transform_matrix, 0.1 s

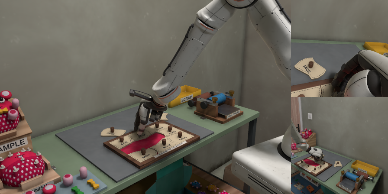R 640 273 851, 20 27 -94, 90 -42 7, 10, tips 21 48 177, 34 79 178, 8 80 177, -15 61 79, -31 59 72. Camera -414 760 1416, 84 -42 -34, -46 -89 -4
matrix: 0.380 0.903 0.200 0.640 0.866 -0.423 0.267 0.273 0.326 0.072 -0.943 0.851; gripper: 0.010; thumb: 0.021 0.048 0.177; index: 0.034 0.079 0.178; middle: 0.008 0.080 0.177; ring: -0.015 0.061 0.079; little: -0.031 0.059 0.072

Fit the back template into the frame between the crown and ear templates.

matrix: 0.379 0.903 0.201 0.640 0.866 -0.423 0.267 0.273 0.326 0.073 -0.943 0.853; gripper: 0.013; index: 0.034 0.081 0.178; middle: 0.008 0.083 0.177; little: -0.030 0.059 0.072
